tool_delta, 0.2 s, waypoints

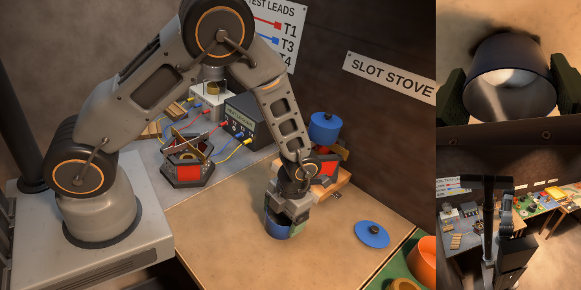R 187 586 465, -1 100 0, 55 0 -83, 80. Base. Camera 1485, 3 62 79, 100 -4 0

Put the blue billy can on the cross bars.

R500500500500501500490 B500500500
